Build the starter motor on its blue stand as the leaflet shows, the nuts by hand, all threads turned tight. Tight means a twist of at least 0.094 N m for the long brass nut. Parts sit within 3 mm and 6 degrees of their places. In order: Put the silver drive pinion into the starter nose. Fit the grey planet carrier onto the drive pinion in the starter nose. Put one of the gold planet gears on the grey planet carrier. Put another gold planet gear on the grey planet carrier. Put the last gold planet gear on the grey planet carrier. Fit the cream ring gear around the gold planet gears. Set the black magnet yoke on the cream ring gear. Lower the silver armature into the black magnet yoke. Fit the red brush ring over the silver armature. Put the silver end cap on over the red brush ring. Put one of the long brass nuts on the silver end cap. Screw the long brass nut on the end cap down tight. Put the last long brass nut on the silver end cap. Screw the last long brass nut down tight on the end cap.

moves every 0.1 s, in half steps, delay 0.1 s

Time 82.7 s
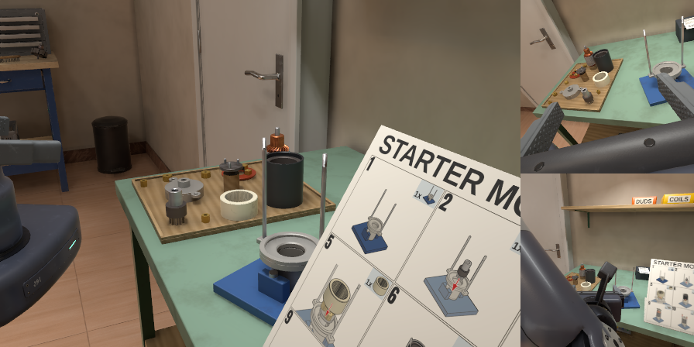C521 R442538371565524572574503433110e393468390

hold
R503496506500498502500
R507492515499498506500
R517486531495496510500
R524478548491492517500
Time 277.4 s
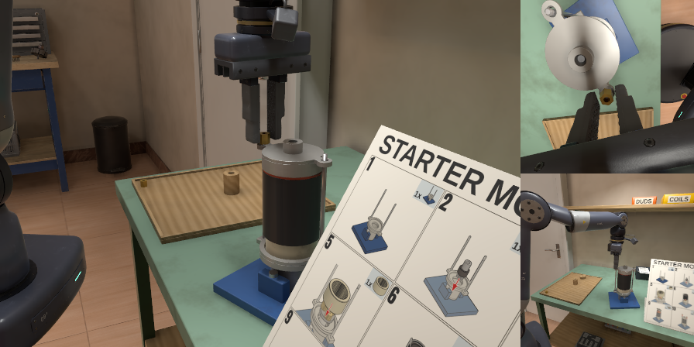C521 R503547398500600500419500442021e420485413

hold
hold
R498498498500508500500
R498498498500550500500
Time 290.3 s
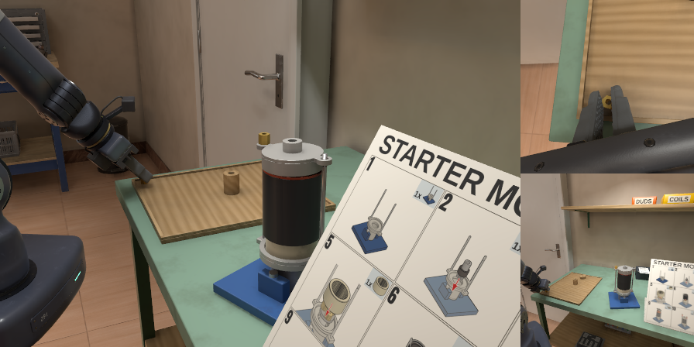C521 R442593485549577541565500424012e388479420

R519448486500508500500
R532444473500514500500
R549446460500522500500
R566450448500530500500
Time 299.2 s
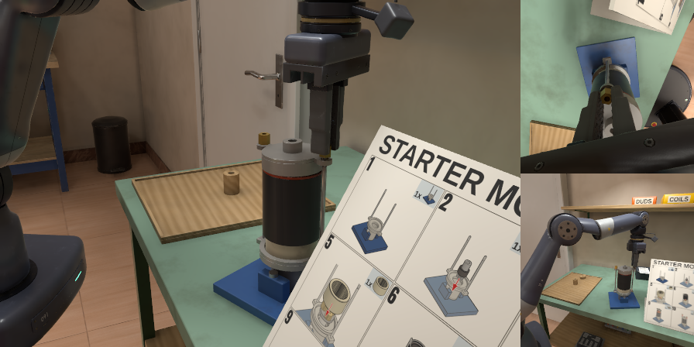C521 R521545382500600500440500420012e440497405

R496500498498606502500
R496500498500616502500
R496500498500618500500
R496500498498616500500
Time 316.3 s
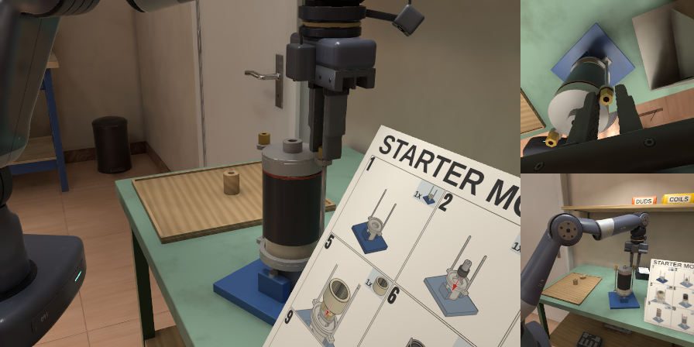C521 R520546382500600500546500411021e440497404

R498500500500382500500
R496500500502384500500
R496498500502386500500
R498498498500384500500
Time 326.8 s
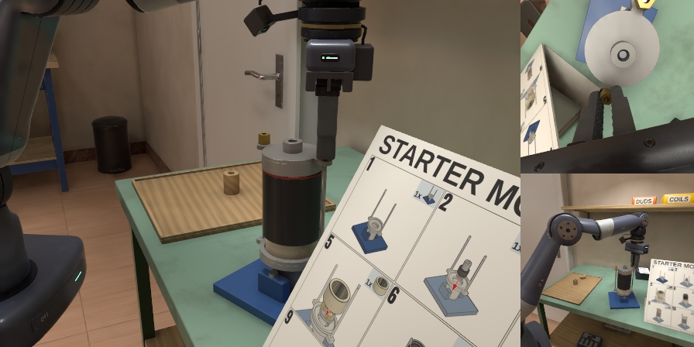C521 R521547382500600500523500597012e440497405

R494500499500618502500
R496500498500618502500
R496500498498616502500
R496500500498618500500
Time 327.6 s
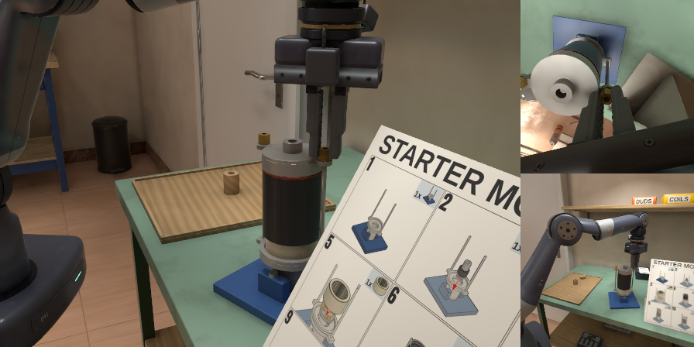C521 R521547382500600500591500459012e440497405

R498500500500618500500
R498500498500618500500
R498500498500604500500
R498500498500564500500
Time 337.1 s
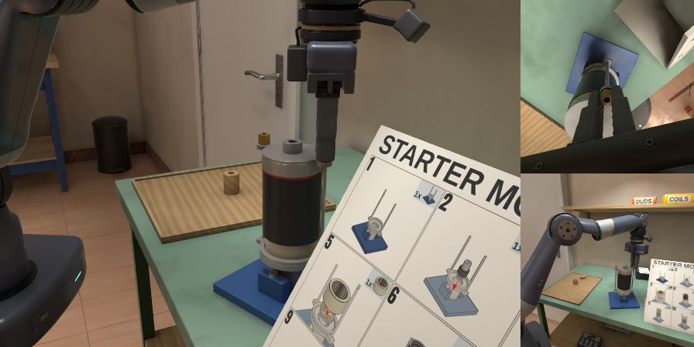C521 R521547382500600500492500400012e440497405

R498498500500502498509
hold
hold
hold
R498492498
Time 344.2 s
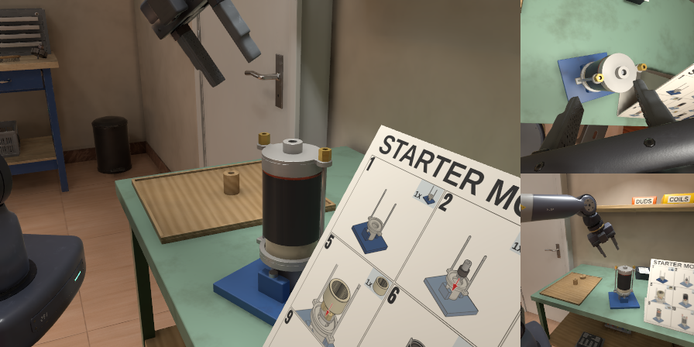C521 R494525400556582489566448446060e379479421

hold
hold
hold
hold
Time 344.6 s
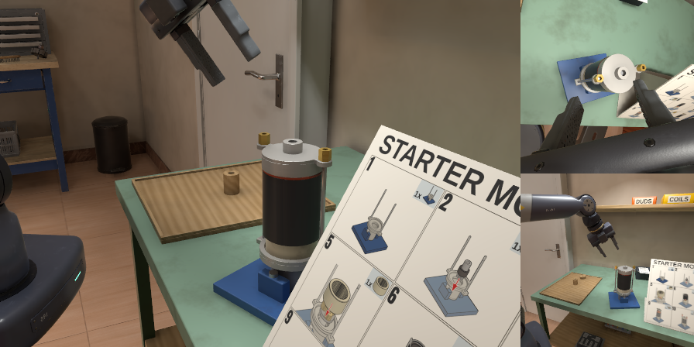C521 R494525400557582490566447446060e379479421

hold
hold
hold
hold
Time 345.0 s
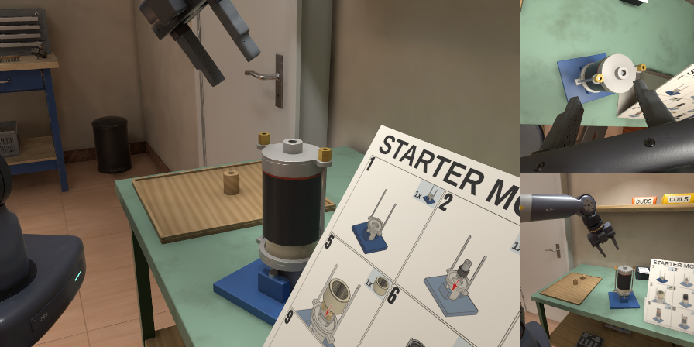C521 R494525400557582490566447446060e379479421

hold
hold
hold
hold
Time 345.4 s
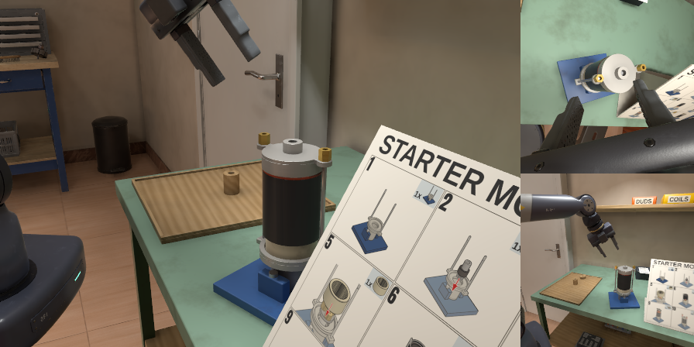C521 R494525400557582490566447446060e379479421

done
